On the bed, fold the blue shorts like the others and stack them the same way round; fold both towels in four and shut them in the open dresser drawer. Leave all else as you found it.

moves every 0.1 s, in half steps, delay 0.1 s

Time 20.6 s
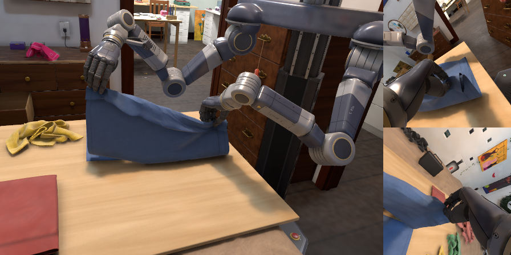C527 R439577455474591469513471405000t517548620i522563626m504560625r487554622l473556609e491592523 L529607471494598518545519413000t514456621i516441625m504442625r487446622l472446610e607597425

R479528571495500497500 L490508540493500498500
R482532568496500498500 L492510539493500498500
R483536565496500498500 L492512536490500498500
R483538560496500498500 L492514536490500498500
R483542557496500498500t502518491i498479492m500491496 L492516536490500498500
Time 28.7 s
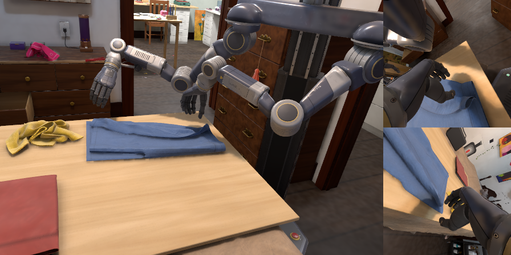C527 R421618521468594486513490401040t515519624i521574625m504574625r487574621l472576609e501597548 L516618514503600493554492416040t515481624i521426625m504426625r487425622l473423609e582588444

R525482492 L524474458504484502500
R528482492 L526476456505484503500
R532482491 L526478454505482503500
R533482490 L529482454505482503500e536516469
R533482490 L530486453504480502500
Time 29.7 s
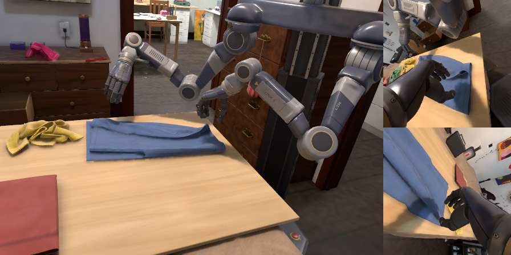C527 R438610515468594487513490401040t515519624i521574625m504574625r487574621l472576609e510605545 L531610489500600501582500443040t515481624i521426625m504426625r487425622l473423609e605600431

R544496483506502495500 L539498453499472498500
R547498481509504492500t500496500i500504500m500504500r500504500l501505500 L542498453499472498500
R553498478510504494500m500503500 L543498455498470501500
R557498477510504494500t500496500i500505500m500504500r500504500l500504500 L544496456498470501500
R558498476512506492500e520512493 L547498457499470498500e545518506
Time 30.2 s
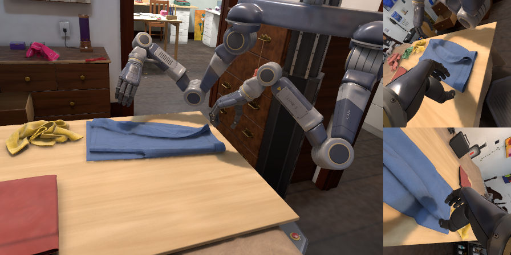C527 R451610510473596495510497401048t515515624i521578625m504579625r487579621l473582609e516609542 L542610476500600500595500468040t515481624i521426625m504426625r487425622l473423609e618607432

R560498475511506491500t500495500i500505500m500505500r500505500l500504500 L546498458499470498500
R560498475511506491500 L544498459499468498500
R561500473512504492500t500495500i500504500m500505500r500505500 L545498461500468500500
R563500475512504492500l500501500e519508497 L545498464500470500500
R563500475511506491500t500495500i500504500m500504500r500505500l500502500e515502514 L545500466499470498500
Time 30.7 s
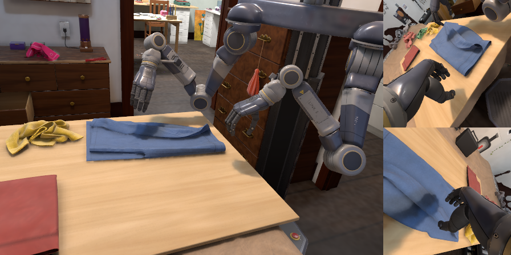C527 R467610503480598507505508400061t515509624i521585625m504585625r487586621l473586609e522612539 L554609464500600500600500498040t515481624i521426625m504426625r487425622l473423609e631613439

R558500476511506491500e510498523 L542500466499468498500
R554500477511504491500t500495500i500505500m500504500r501504500l500505499e504494523 L539500469500468500500i500499500m500499500
R553500478512504492500l500505499e498492523 L536498471500470500500
R550500478510506494500t500496500i500505500m500505500r500504500l500505498e494490524 L536500474499470498500t500501500i500498500m500498500r500499500l500498500
R544500480509506492500i500503500l500503499e490490522 L536500474499470498500i500499500
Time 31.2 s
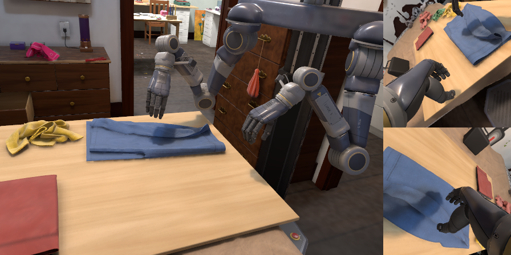C527 R483610497488597519501519402073t515503624i521591625m504590625r488591621l472592608e523611546 L565609455500600500596500528041t515481624i521425625m504425625r487425622l473423609e639617449

R539502484509504492500t500496500i500504500m500504500r500504500l500505498e484488519 L536500477500472500500t500502500i500498500m500498500r500498500l500498500
R534502487509504492500r500503500e482486516 L533502480499472498500
R528500489509504492500t500496500i500504500m500504500r500504500l500504498e478484514 L531502481499472498500t500502500i500498500m500498500r500498500l500498500
R522500489509504492500e475482511 L530502479500474500500t500502500m500499500
R516502491510504494500t500496500i500503500m500504500r500504500l500503499e474482509 L530504482498474501500t500502500i500498500m500498500r500498500l500498500
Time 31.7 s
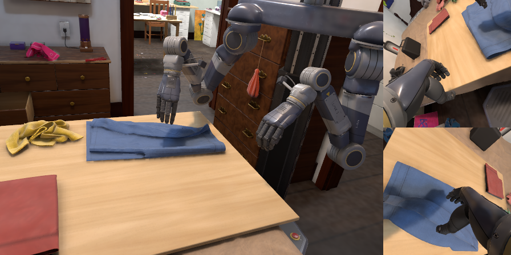C527 R492611493496596528498528404084t515497624i521597625m504596625r487597622l473596606e518607550 L573609449500600500585500553045t515483624i521423625m504422625r487422622l473420609e643619466

R510502496509504495500e475484508 L527504485497476500500i500499500m500499500
R507504499506504495500e482488507 L526502488499476498500t500502500i500498500m500498500r500498500l500499500e503494558
R503510497e495492510 L525502486500476500500i500499500m500499500
R502516499e505494515 L525504489500478500500t500502500i500499500m500499500l500499500
R501522502500500500500e511494522 L523504490500480500500i500499500r500499500
